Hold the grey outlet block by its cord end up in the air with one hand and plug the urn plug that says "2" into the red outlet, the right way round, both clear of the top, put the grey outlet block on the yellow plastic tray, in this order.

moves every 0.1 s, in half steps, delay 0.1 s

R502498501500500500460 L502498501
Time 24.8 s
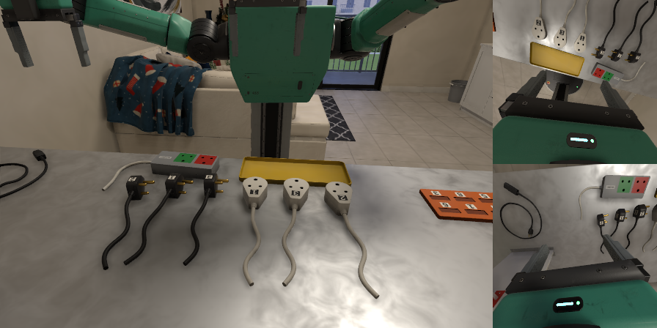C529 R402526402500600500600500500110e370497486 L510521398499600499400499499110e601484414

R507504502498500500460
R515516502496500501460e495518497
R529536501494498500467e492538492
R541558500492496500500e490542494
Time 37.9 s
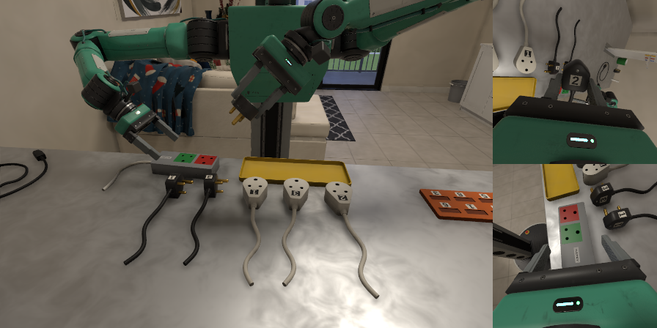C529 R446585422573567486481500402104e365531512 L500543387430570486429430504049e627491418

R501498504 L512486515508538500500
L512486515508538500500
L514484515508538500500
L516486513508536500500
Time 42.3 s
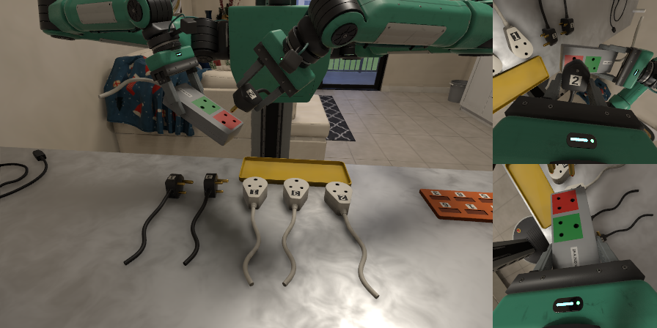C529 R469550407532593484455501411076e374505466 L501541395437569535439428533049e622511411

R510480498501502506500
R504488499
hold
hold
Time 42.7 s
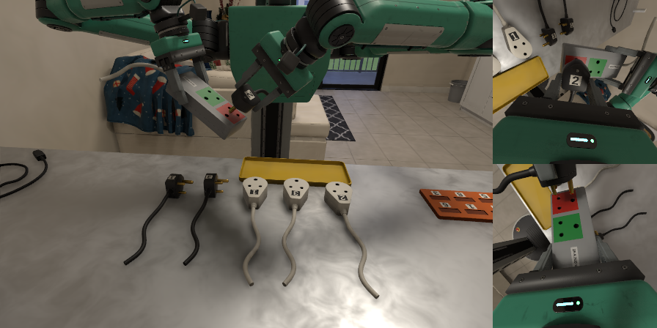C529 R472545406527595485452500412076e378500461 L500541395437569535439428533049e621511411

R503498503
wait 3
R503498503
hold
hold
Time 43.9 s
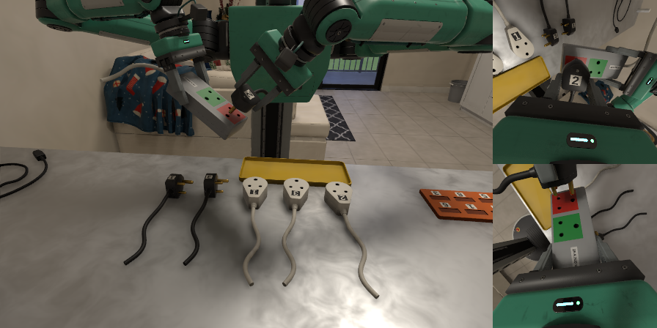C529 R472545406527595485452500412076e378500461 L500541395440572534436431535049e620508411

L492494510489502472500
L492498508490502478500
L493506506495502487500e471476501
L496510507
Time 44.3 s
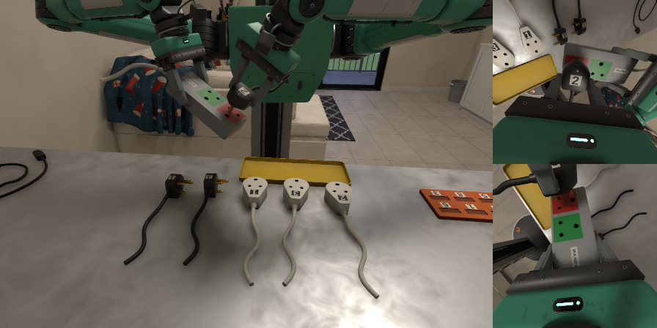C529 R472545406527595485452500412076e378500461 L498541397456585528425448540049e611498411

L496512507
L494514508
L494514508500500502500
L494514508
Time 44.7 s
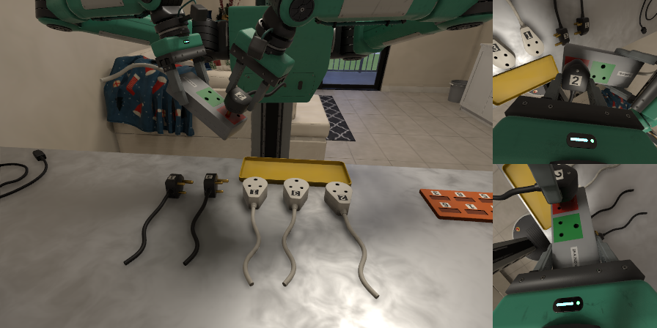C529 R472545406526595486452500412076e378500461 L496544398458586528424449541049e609497410

L496512507
L498508507
hold
L499502504
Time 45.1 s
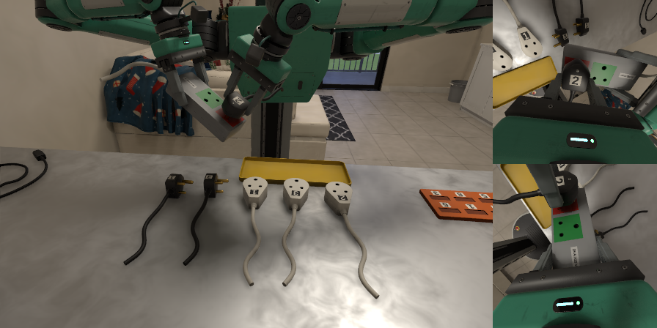C529 R472546406526596486452500412076e378499461 L495546398456586528425448541049e608499410

hold
hold
L499502504500502500531
hold
R504492501497500497500
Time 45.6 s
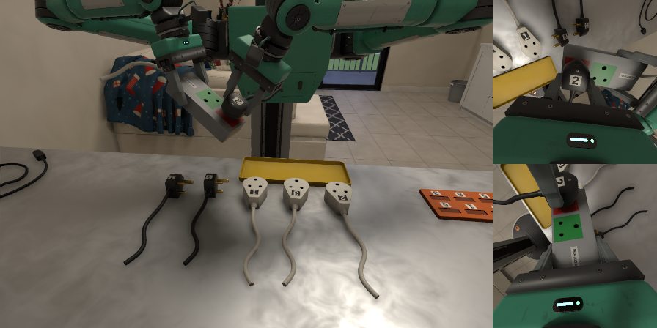C529 R472546406526596486452500412076e378499461 L495546398456585528425448541055e608499410

hold
R501496504500500498500 L503498503500500500530
R501500504497500495500 L504498499503500503500
R501504504493500489500 L503500495504500509500
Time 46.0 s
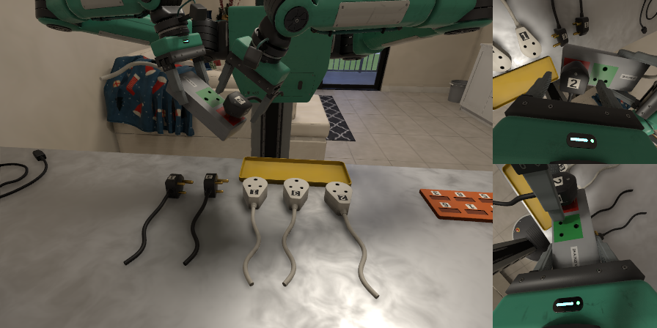C529 R472545406527595485452500412076e378500461 L494547399457586528425448541101e608499410

R499510504489500482500 L501502496509498518500
R499516504486500477500 L501502496512498524500
R499520504485500473500 L503502495513500526500
R499520504485500473500 L505502497513500526500
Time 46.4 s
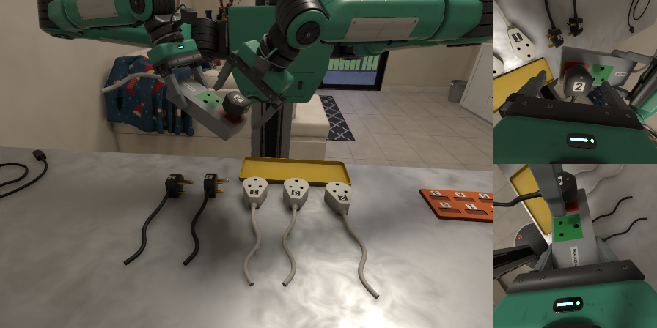C529 R471548406539590478452499412076e373507468 L494547397447578533432437537110e612507409

R501518504485500473500 L504502501513498526500
R502518501485500473500 L504502501513498526500e525556502
R504520501485500473500 L504502501515498525500
R504520501485500473500 L504502501515498525500
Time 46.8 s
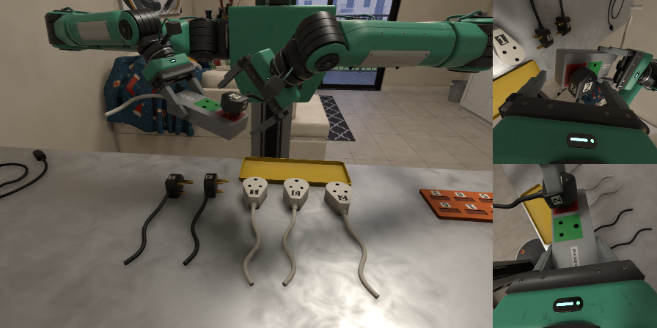C529 R471553406556577469452500412076e368516480 L495548396433563539445422530110e619519409

R506520500485500473500 L504502501513500526500
R508518500485500473500 L502502501513500526500
R508518500485500473500 L494506508515498525500
R508518500487500474500 L485508512515498525500
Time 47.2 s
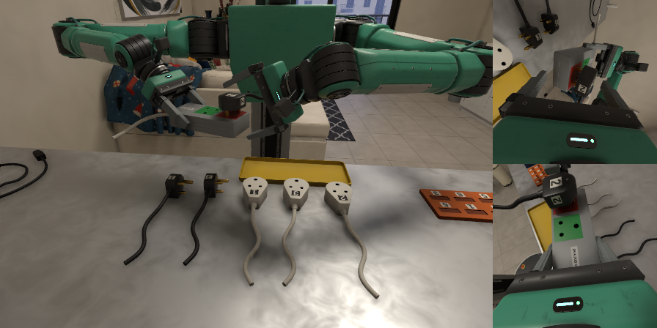C529 R472559406572558461452500412076e365523491 L495549396421542545463409520110e623537411

R508514498488500478500 L477508516512498522500
R506510499489500482500 L474508519508498516500
R504504501 L476506519504500509500e480538501
L481504515501500504478e479528499
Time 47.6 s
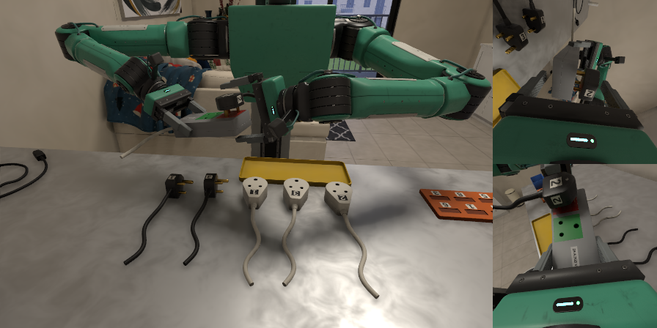C529 R473562405579544457453500412076e365525493 L490551399416527546476404513110e621546412

L490502509e487514499
L499500504500500500460e492508500
L503502503500500500460
L503504503500500500460
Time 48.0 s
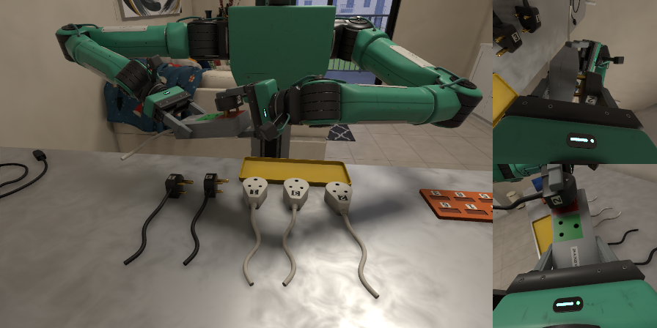C529 R473563405579543457453500412076e365525493 L487552400415525546478403512075e619550412

L503504503498500500460
L503504503498500499460
R502496501501502498500 L505506503498502499460
L504506501496502501460
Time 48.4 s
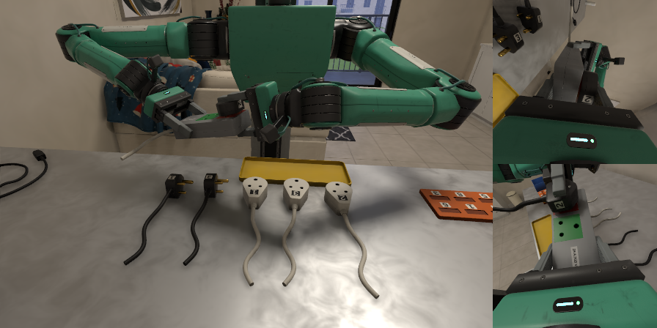C529 R474563405580543457453499412076e365525493 L488553400415525546478403512066e619551413

L504506501489504505500
L505502503483504506500e495518503
R503492503503500495500 L505502505501500496500e495518503
L505502503517496485500e496502499
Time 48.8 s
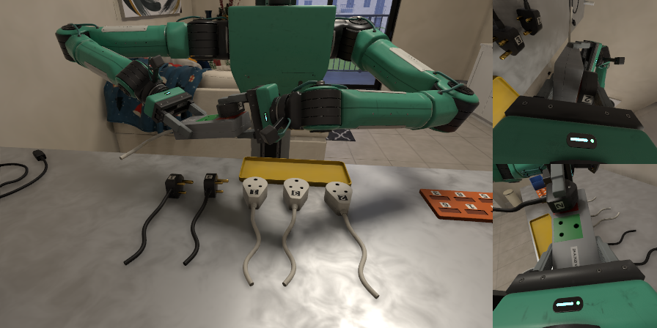C529 R474563405579543456452497412076e365525493 L488554400415524546480403514065e619554413

L502502501501500496460
L502502501480506509460
L503502503496502499460
L503500505519496487460
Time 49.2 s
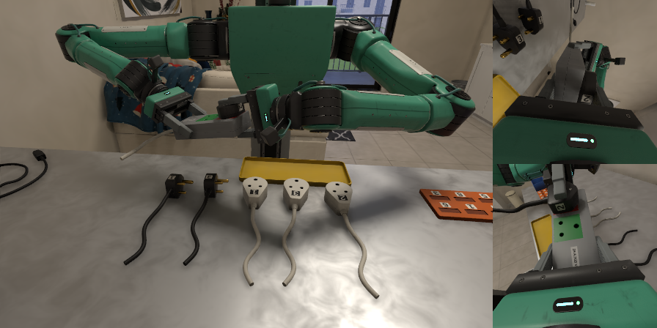C529 R473563404579543456452497412076e365525493 L488554400415524546480403514062e618556414

L503502503510498491500
L502502501494500500500
L503502503492502502500
hold
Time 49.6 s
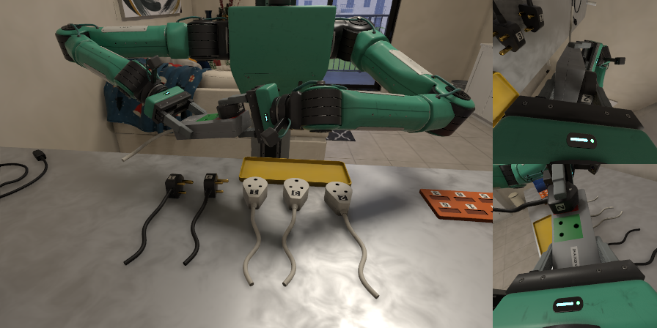C529 R474563405580543458453501412076e365525493 L488554400415525546478403510062e618555414

hold
hold
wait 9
L502500501497500497500
hold
